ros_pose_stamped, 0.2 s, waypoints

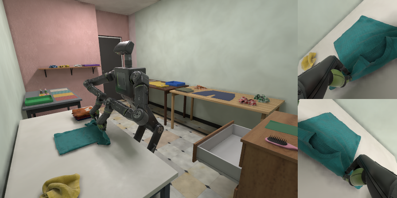R 311 -126 841, -15 -1 -99, 99 -1 -15, 0, tips 14 40 125, 16 53 126, 6 45 63, -10 43 56, -22 42 51. L 330 115 847, -15 0 -99, -99 0 15, 0, tips 15 -40 125, 17 -52 126, 7 -45 63, -10 -43 56, -22 -42 51. Base. Camera 642 1142 1370, -57 -78 -27, -81 59 -2
right_pose: {position: {x: 0.3110, y: -0.1261, z: 0.8411}, orientation: {x: -0.708, y: -0.702, z: 0.056, w: 0.051}}
right_gripper: {position: 0.0000}
right_thumb: {thumb_x: 0.0145, thumb_y: 0.0398, thumb_z: 0.1250}
right_index: {index_x: 0.0164, index_y: 0.0527, index_z: 0.1260}
right_middle: {middle_x: 0.0062, middle_y: 0.0448, middle_z: 0.0628}
right_ring: {ring_x: -0.0099, ring_y: 0.0431, ring_z: 0.0558}
right_little: {little_x: -0.0217, little_y: 0.0418, little_z: 0.0509}
left_pose: {position: {x: 0.3298, y: 0.1149, z: 0.8466}, orientation: {x: 0.706, y: -0.704, z: -0.053, w: 0.054}}
left_gripper: {position: 0.0000}
left_thumb: {thumb_x: 0.0146, thumb_y: -0.0401, thumb_z: 0.1247}
left_index: {index_x: 0.0165, index_y: -0.0523, index_z: 0.1259}
left_middle: {middle_x: 0.0066, middle_y: -0.0453, middle_z: 0.0625}
left_ring: {ring_x: -0.0104, ring_y: -0.0425, ring_z: 0.0559}
left_little: {little_x: -0.0218, little_y: -0.0417, little_z: 0.0508}
base: {forward: 0.0000, left: 0.0000, turn_left: 0.000}

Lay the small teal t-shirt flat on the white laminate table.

right_pose: {position: {x: 0.2949, y: -0.1263, z: 0.8411}, orientation: {x: -0.709, y: -0.703, z: 0.037, w: 0.031}}
right_thumb: {thumb_x: 0.0204, thumb_y: 0.0804, thumb_z: 0.1022}
right_index: {index_x: 0.0253, index_y: 0.0129, index_z: 0.1010}
right_middle: {middle_x: 0.0062, middle_y: 0.0446, middle_z: 0.0630}
right_ring: {ring_x: -0.0103, ring_y: 0.0428, ring_z: 0.0558}
right_little: {little_x: -0.0211, little_y: 0.0411, little_z: 0.0516}
left_pose: {position: {x: 0.3095, y: 0.1146, z: 0.8477}, orientation: {x: 0.708, y: -0.705, z: -0.037, w: 0.033}}
left_thumb: {thumb_x: 0.0204, thumb_y: -0.0789, thumb_z: 0.1022}
left_index: {index_x: 0.0254, index_y: -0.0129, index_z: 0.1011}
left_middle: {middle_x: 0.0066, middle_y: -0.0450, middle_z: 0.0631}
left_ring: {ring_x: -0.0106, ring_y: -0.0426, ring_z: 0.0557}
left_little: {little_x: -0.0213, little_y: -0.0413, little_z: 0.0511}
base: {forward: 0.0000, left: -0.0001, turn_left: 0.000}
